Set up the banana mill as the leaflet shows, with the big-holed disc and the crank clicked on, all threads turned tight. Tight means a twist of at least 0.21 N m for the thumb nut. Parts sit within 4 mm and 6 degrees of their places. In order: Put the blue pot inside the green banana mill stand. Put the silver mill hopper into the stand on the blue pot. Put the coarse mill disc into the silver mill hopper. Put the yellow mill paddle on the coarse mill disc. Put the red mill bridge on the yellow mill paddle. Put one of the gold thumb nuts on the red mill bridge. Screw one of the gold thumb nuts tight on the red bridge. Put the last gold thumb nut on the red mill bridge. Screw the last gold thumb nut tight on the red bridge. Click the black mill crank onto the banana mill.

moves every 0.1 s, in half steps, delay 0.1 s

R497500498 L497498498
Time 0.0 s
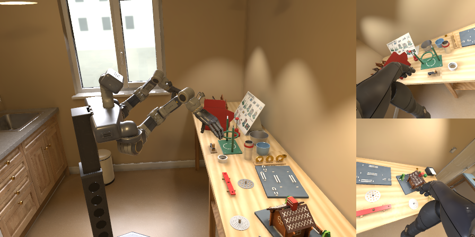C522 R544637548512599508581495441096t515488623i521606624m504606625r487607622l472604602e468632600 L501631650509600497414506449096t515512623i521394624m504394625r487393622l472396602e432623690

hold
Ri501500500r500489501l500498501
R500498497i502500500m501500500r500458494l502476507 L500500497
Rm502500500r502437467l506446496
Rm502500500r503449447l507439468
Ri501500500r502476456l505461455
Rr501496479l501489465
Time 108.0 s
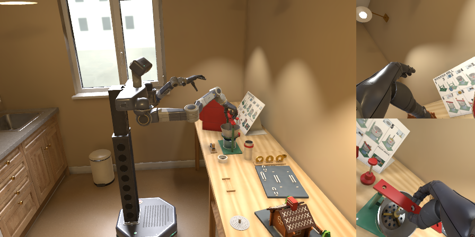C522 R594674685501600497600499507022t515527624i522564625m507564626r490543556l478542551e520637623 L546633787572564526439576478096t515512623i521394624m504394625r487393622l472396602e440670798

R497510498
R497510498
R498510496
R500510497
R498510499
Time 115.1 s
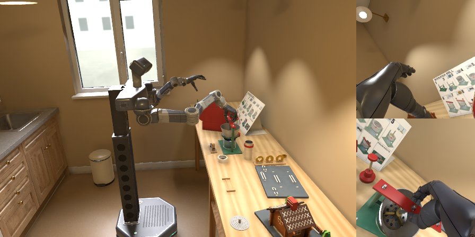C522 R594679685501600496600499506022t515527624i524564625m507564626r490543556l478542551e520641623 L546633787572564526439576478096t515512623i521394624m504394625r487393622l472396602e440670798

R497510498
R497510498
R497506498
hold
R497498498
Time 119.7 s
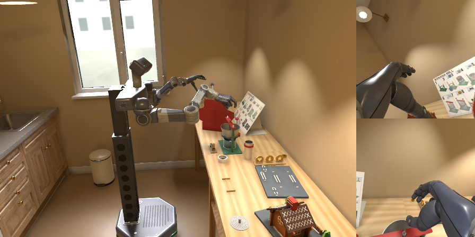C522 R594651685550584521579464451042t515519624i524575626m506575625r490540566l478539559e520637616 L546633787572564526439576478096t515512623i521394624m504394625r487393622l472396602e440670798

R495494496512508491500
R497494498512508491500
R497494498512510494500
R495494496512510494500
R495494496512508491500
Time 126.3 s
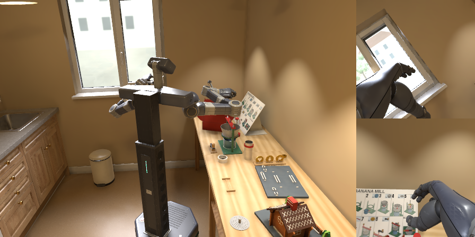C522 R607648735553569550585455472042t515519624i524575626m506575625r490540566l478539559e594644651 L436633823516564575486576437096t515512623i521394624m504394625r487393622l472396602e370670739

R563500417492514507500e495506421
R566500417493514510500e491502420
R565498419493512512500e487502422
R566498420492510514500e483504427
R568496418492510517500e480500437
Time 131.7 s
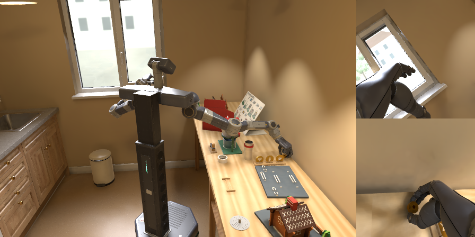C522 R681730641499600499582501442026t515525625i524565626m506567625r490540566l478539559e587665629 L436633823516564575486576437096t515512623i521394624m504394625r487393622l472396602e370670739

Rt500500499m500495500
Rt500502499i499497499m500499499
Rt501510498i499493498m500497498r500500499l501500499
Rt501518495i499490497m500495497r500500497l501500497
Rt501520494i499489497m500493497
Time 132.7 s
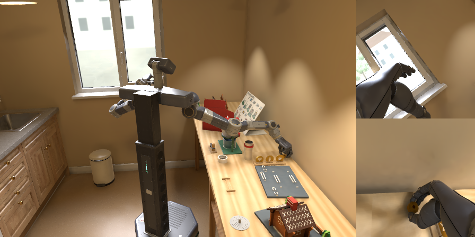C522 R681730641499600499581501442021t514528624i524564626m506563625r490540561l479540554e587665629 L436633823516564575486576437096t515512623i521394624m504394625r487393622l472396602e370670739

R498492499t503520494i498488496l500500498
R498468499t503521494r500501497
R497438500
R494420505500496500500l500501499
R489416511500488500500e500464470
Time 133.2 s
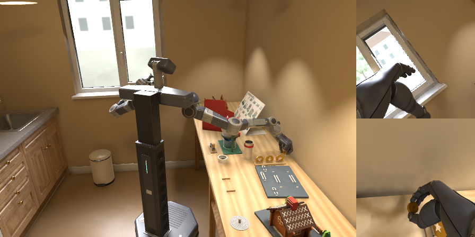C522 R681721642499600499582501442021t515528624i524564626m506563625r490541557l479540552e587663627 L437633823516564575486576437096t515512623i521394624m504394625r487393622l472396602e370670739

R482432524500478500500r500501499e494476468
R477456533500470500500e489490469
R475478536502466501500r499501499l500501499
R475492536500466500500
R474498538500466500500
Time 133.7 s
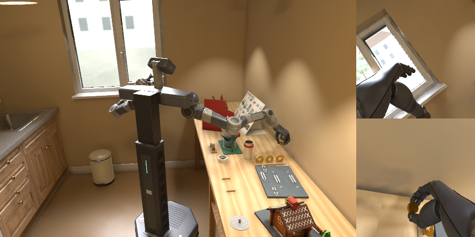C522 R676708651499600499594501467021t515528624i524564626m506563625r490542556l478542551e584659618 L436633823516564575486576437096t515512623i521394624m504394625r487393622l472396602e370670740

R475498539500464500500
R475496536502464501500
R475496536502466501500
R475494536501466498500
R474494538501466498500
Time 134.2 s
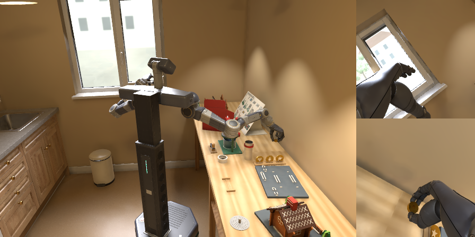C522 R669708662499600499600501500021t515528624i524564626m506563625r490542556l478542551e581662614 L436633823516564575486576437096t515512623i521394624m504394625r487393622l472396602e370670740

R474494538500466500500e495502494
R475494536500466500500e499494494
R477494533500468500500e500498497
R481494528502472501500
R485496523502480501500
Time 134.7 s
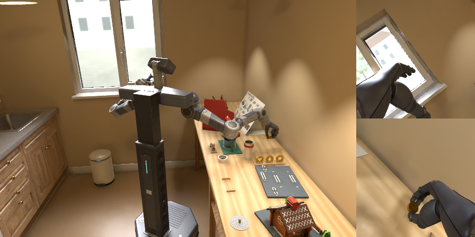C522 R663707671499600499595501530021t515528624i524564626m506563625r490542556l478542551e580662612 L436633823516564575486576437096t515512623i521394624m504394625r487393622l472396602e370670740

R488496516500486500500
hold
R497498500
R498498499
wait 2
R498492499e500492500 L497494498e500494500
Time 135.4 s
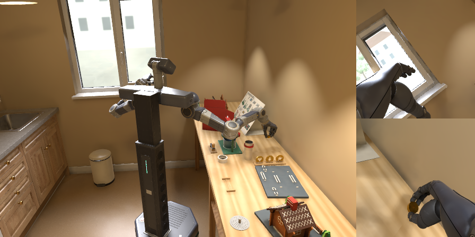C522 R662707674499600499593502536021t515528624i524564626m506563625r490542556l478542551e580663613 L436633823516564575486576437096t515512623i521394624m504394625r487393622l472396602e370670740

R498482499e500482500 L497484498e500484500
R498470499e500472500 L497472498e502474501
R497462498e500466500 L498462499e502464501
R497452498e500458500 L498454499e500454503
R498446499e503452500 L497446498e501448506
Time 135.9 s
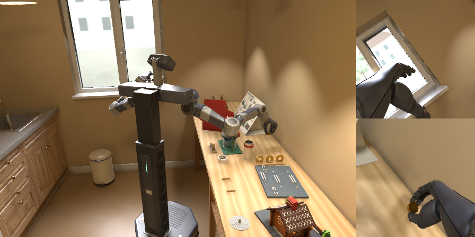C522 R662699674499600499593502536021t515528624i524564626m506563625r490542556l478542551e580657612 L436626823516564575486577437096t515512623i521394624m504394625r487393622l472396602e370665740

R498450499e502456501 L497452498e499454504
R497458500e500460500 L498458499e500460503
R497462500e500462500 L497462500e502464501
R498460499t504521494r500501500e500462500 L496460499e502462501
R498460499e500462500 L497462498e500462500
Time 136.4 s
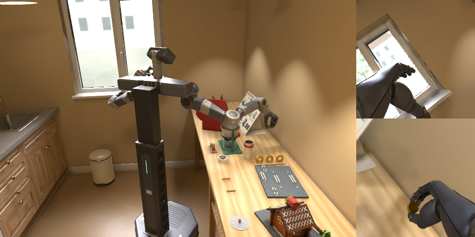C522 R662686674499600499593502536021t515528624i524564626m506563625r490542556l478542551e581643612 L436612823516565575486576437096t515512623i521394624m504394625r487393622l472396602e370650740

R498462499e500464500 L497464498e500464500
R497462498e500466500 L497464498e502466501
R497462498e500464500 L498464499e502464501
R498462499e500462500 L498464499e501464498
R498460499e499462502 L497462498e501462498
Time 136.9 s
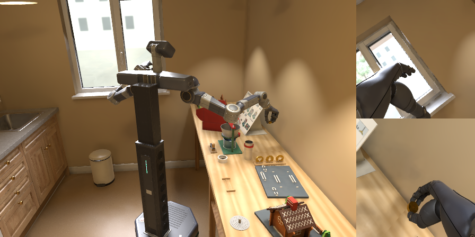C522 R662676674499600499593502536021t516528624i524564626m506563625r490543556l478542551e581633612 L436602823516564575486576437096t515512623i521394624m504394625r487393622l472396602e370640740

R498456499e500460500 L497456498e502458501
R498456499e500458500 L497456498e500458503
R498460499e500460500 L497460498e502462501
R498462499e500462500 L498462499e500462500
R498460499e500462500 L498462499e500462500
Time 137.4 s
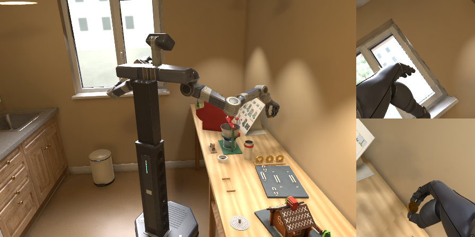C522 R662665674499600499593501536021t516528624i524564626m506563625r490543556l478542551e581622612 L436591823516564575486576437096t515512623i521394624m504394625r487393622l472396602e370629740

R497460498e500462500 L497462498e500462500
R496462499e500462500 L497464498e501464498
R497470498e499464502 L497470498e504470495
R498480499e499476502 L496482499e504482495
Rt501521494i498487496m499493498 Le501492498
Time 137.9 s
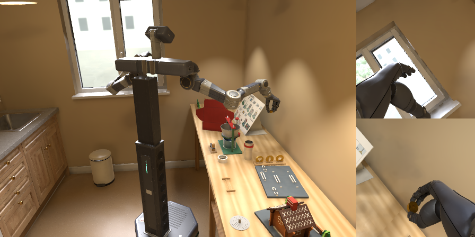C522 R662657673499600499593502536021t516528624i524564626m506563625r490543556l478542551e580613612 L436583823516564575486577437096t515512623i521394624m504394625r487393622l472396602e370621739

hold
L498498499
hold
hold
B500501499
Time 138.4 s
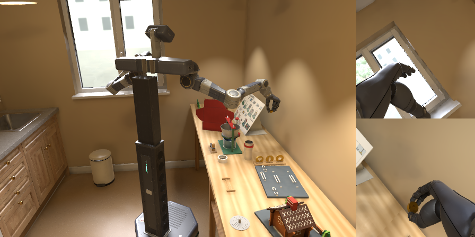C522 R662657674499600499593502536021t514528624i524564626m505563625r490543556l478542551e580613613 L437583823516564575486576437096t515512623i521394624m504394625r487393622l472396602e370620739

B501506493
B503516483
B506526472
B508536462
B510544453
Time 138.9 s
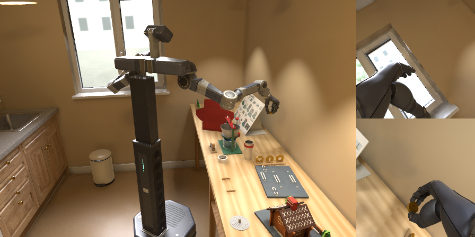C522 R657657666498600500595502530021t514528624i524564626m505563625r490543556l478542551e573613611 L442582829521564574482577438096t515512623i521394624m504394625r487393622l472396602e369621748

B512552445
B514557438
B516560434
L501498498 B516561433
B516561433
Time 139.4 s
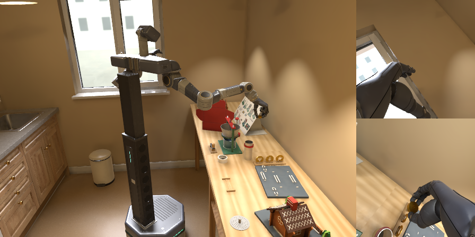C522 R629657643498600500600502506021t514528624i524564626m505563625r490543556l478542551e532613611 L461583855539564566467577445096t515512623i521394624m504394625r487393622l472396602e372620797

B515559434
B514556438
B513552444
B511545451
B509537460
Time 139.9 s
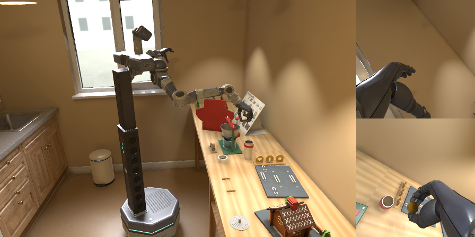C522 R600656630499600500599501483021t514528624i524564626m505563625r490543556l478542551e499613619 L484583874553565555455576453096t515512623i521394624m504394625r487393622l472396602e385620836

B506528470
B504518480
hold
hold
Rt504520494
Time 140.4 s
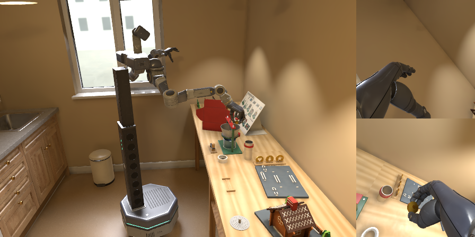C522 R592656627499600500597501477021t514528624i524564626m505563625r490543556l478542551e490613623 L492583879556565552453576456096t515512623i521394624m504394625r487393622l472396602e390620847

hold
hold
hold
hold
hold
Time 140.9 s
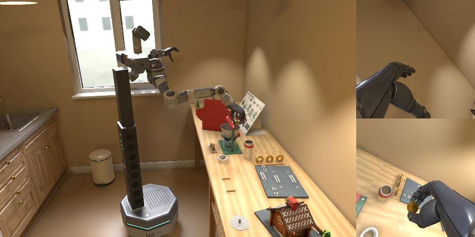C522 R592657626498600500597502477021t516528625i524564626m505563625r490543556l478542551e490613622 L492583878556564552453576456096t515512623i521394624m504394625r487393622l472396602e390620846

hold
hold
R497498513500488500500
R498494532500476500500t501520493
R500492543500470500500
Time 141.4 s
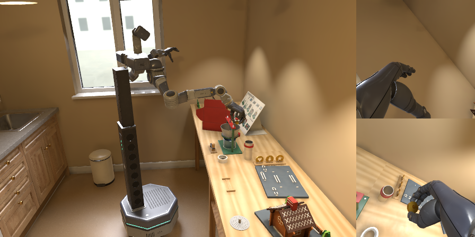C522 R592656629498600500599502485021t516528625i524564626m505563625r490543556l478542551e490613623 L492583877556564552453577456096t515512623i521394624m504394625r487393622l472396602e390620846

R500494546500466500500
R500494546500464500500
R499494544501464498500
R499494544501464498500
R499494544500464500500e518494506
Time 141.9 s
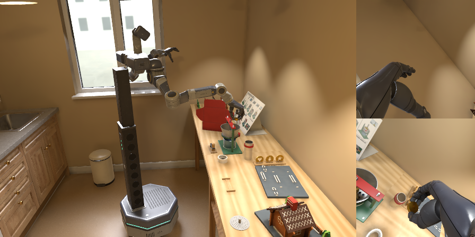C522 R593655642499600500598501519021t515528624i524564626m505563625r490543556l478542551e493615624 L492583877556564552453576456096t515512623i521394624m504394625r487393622l472396602e390620846

R499496544500464500500
R499498544500464500500
R500502546502466501500
R500510546502466501500
R500520546501464498500
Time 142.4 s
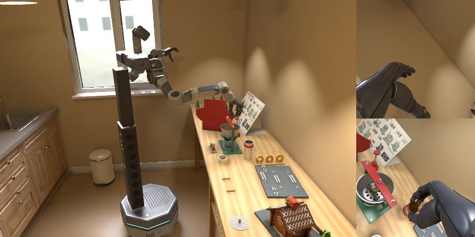C522 R594656654498600500586502551021t515528624i524564626m505563625r490543556l478542551e498615627 L492583877556564552453576456096t515512623i521394624m504394625r487393622l472396602e390620846

R500528543501464498500
R498540536500470500500
R498548529500478500500e517514518
R498546516500488500500
R498538503
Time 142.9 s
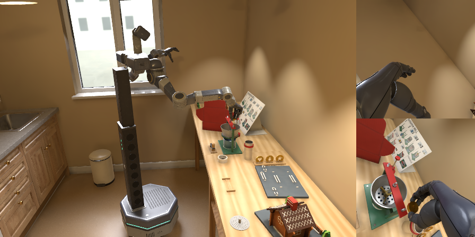C522 R594667663498600500571501570021t515528624i524564626m505563625r490543556l478542551e502619632 L492583877556564552453576456096t515512623i521394624m504394625r487393622l472396602e390620846

R497522500
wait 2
L497500500
hold
R497500500
R497506500
R497510500
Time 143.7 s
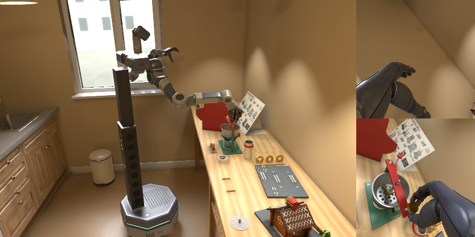C522 R594671663498600500571501570021t515528624i524564626m505563625r490543556l478542551e502621633 L492583877556564552453576456096t515512623i521394624m504394625r487393622l472396602e390620846

R497510500
R497508500t503520494i497486495
R497508500
R497508500
R498508499
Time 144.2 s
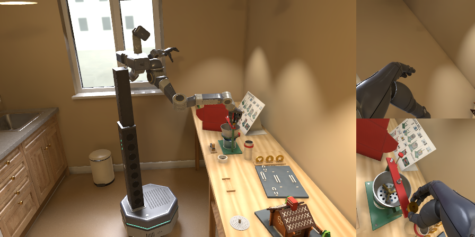C522 R594674663498600500571501570021t515528624i524564626m505563625r490543556l478542551e502623634 L492583877556564552453576456096t515512623i521394624m504394625r487393622l472396602e390620846

R498508499
R497510500
R497510500
R497508500
R497508500
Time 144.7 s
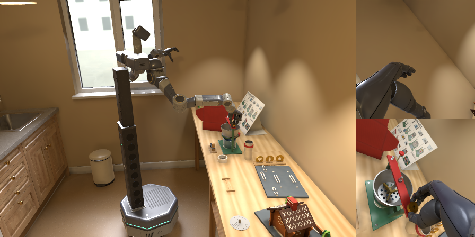C522 R594677663498600500571501570021t515528624i523564626m505563625r490543556l478542551e502624635 L492583877556564552453576456096t515512623i521394624m504394625r487393622l472396602e390620846

R496508499
R497498500
hold
hold
hold
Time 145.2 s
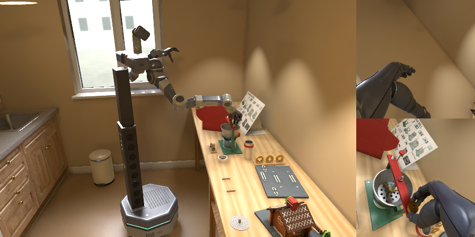C522 R594677663498600500571501570021t515528624i523564626m505563625r490543556l478542551e502624635 L492583877556564552453576456096t515512623i521394624m504394625r487393622l472396602e390620846

hold
hold
R496500499500536500500
R496500499500572500500e460538497
R494498498500586500500e463554512
R497498498500588500500
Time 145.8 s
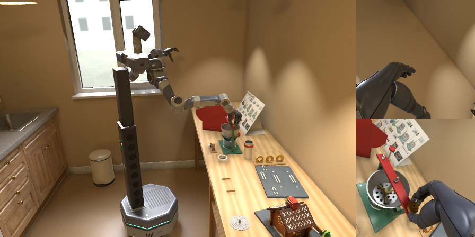C522 R594677663498600500587502549021t514528624i523564626m505563625r490543556l478542551e498628634 L492583877556564552453576456096t515512623i521394624m504394625r487393622l472396602e390620846

R497498498500588500500
R497498498500590500500
R497498498500592500500t502519495m501492497
R497498498500596500500e543506543
R497498498500596500500
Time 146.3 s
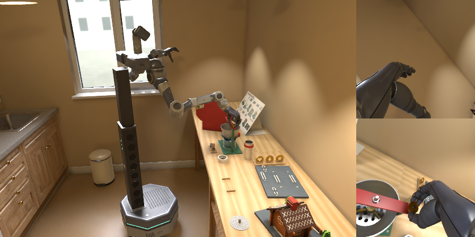C522 R594677663498600501592502460021t514528624i524564626m506563625r490543556l478542551e500636643 L492583878556564552453576456096t515512623i521394624m504394625r487393622l472396602e390620846

R497498500499596502500
R497498500499596502500e572480560
R497498500500596500500t503520494i498487496
R497498500500596500500e572460568
R498498499500596500500
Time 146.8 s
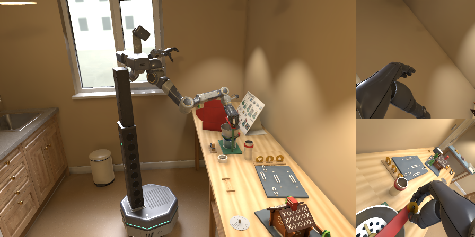C522 R594677663499600500524501403021t514527625i524563626m507563625r490543556l478542551e518631660 L492583878556564552453576456096t515512623i521394624m504394625r487393622l472396602e390620846

R497498500500574500500
R496498499500536500500
hold
hold
hold
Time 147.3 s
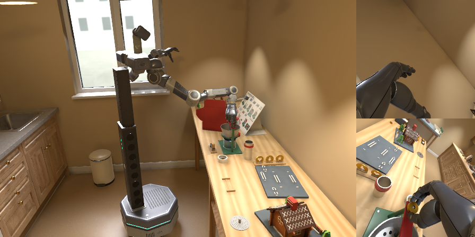C522 R594677663499600500481500402021t514527625i524563626m507563625r490543556l478542551e524626668 L492583877556564552453576456096t515512623i521394624m504394625r487393622l472396602e389620846

hold
R497498500500498500500t503516496i499490497m499494498
R498498499500490500500t501505499i500497499m500498499
R498498499500458500500t500499500i500501500m500501500
R498498499500424500500t500498500i499502500m501502500e453530436
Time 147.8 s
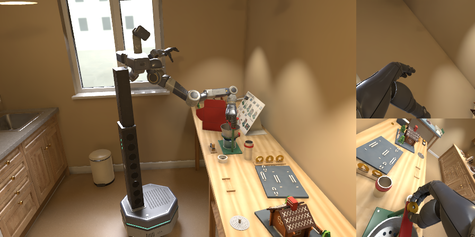C522 R594677663498600500489500401022t515527625i525564626m506563625r490543556l478542551e521628664 L492583878556564552453576456096t515512623i521394624m504394625r487393622l472396602e390620846

R498498499501408498500t500497500i499503500m500503500
R498500499501404498500t500496500i500504500m500504500
R498500499500404500500t500495500i500507500m500508500r500500503l500498504e434520434
R497500500500406500500t500497500i500505500m500506500r500499504l500499503
R497500500500406500500t500499500m500503500r500498507l501498506e440504447
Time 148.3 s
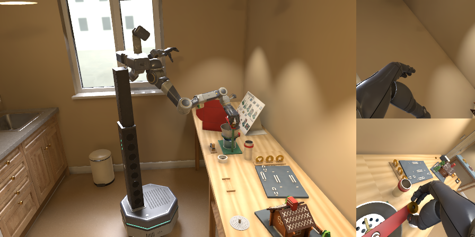C522 R594677663498600500569501427035t514522625i524571626m507571626r490543558l478540553e504635646 L492583877556564552453576456096t515512623i521394624m504394625r487393622l472396602e390620846

R498498499501406498500l501499504
R497498498501408498500t501501500i500499500r500500503l500500503
R497498498500410500500r500500502l500500502e475480463
R500498497500414500500r500500502
R501498496501416498500
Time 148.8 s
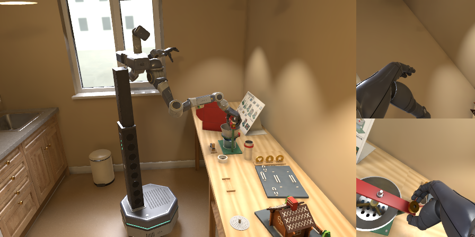C522 R593677664498600499600502506035t515522625i524572626m507572626r490541564l478539558e495632635 L492583877556564552453576456096t515512623i521394624m504394625r487393622l472396602e390620846

R500498497501416498500l501500501
R500496497500416500500r500499501
R500498500500430500500
R499496502501462498500
hold
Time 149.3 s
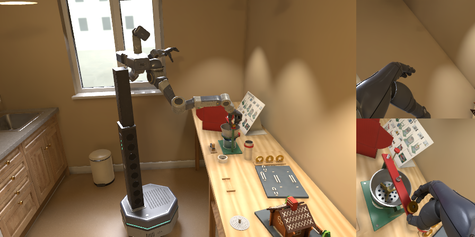C522 R594677663498600500572501569035t515522625i524572626m507572626r490540566l479539559e502627637 L492583877556564552453576456096t515512623i521394624m504394625r487393622l472396602e390620846

hold
hold
hold
hold
R498502499
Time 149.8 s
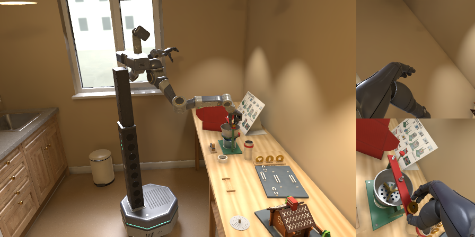C522 R594677663499600500571501571035t515522625i524572626m507572626r490540566l479539559e502627637 L492583877556564552453576456096t515512623i521394624m504394625r487393622l472396602e390620846

hold
hold
hold
R496498499500502500500t500506500i500493500m500494500
R496498499500504500500
R497500500500504500500t500506500i500493500m500494500
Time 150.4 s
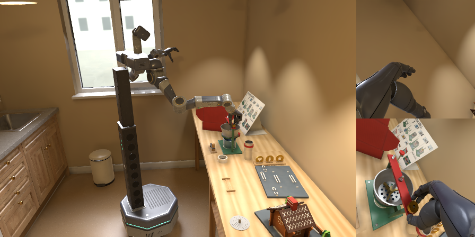C522 R594677663498600500572501570029t515524625i524568626m507569626r490540566l479539559e501627636 L492583877556564552453576456096t515512623i521394624m504394625r487393622l472396602e390620846

R498500499500504500500t500505500i500498500m500494500
R498500499500504500500t500504499i499495499m500498499
R497500498500510500500t501512497i499492498m499495498r500501498l500500499
R496500499500542500500t502518494i498489496m499492496r500500497l500500497e476522499
R496500499500576500500t502514496i499491497m500493497l501500497e464554518
